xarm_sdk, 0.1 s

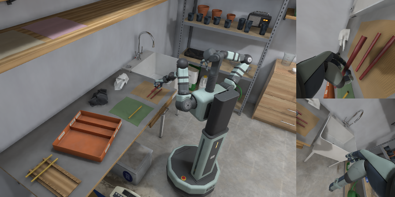R 362 -225 1104, 1 1 -100, 100 0 1, 81, tips 13 -10 103, 18 89 104, 3 90 105, -11 90 102. L 476 198 943, -3 39 -92, -86 -48 -17, 3, tips 14 -26 91, 16 -47 91, 6 -37 56, -8 -35 51. Base. Camera -805 1043 2039, 67 -40 -62, -49 -87 3
right.set_servo_cartesian([361.6, -224.8, 1103.6, 179.7, -0.8, 90.0])
right.set_gripper_position(850)
right.move_thumb(12.5, -10.3, 103.3)
right.move_index(17.7, 89.0, 104.3)
right.move_middle(3.3, 89.6, 105.3)
right.move_ring(-10.5, 89.9, 102.2)
left.set_servo_cartesian([476.2, 197.6, 943.3, -169.4, 20.2, -56.8])
left.set_gripper_position(30)
left.move_thumb(14.0, -26.4, 90.9)
left.move_index(16.0, -47.0, 91.5)
left.move_middle(5.7, -36.7, 56.0)
left.move_ring(-8.2, -35.0, 50.5)
base.move(0.0, 0.0, 0.0)

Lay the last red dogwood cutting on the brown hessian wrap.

right.set_servo_cartesian([361.1, -223.3, 1104.2, 179.7, -0.7, 90.0])
left.set_servo_cartesian([475.8, 198.9, 943.3, -169.4, 20.1, -56.9])
left.set_gripper_position(0)
left.move_thumb(14.6, -29.2, 89.8)
left.move_index(16.3, -44.7, 90.5)
left.move_middle(5.7, -36.7, 56.6)
left.move_ring(-8.2, -34.9, 50.2)
base.move(-1.2, -18.6, -1.4)
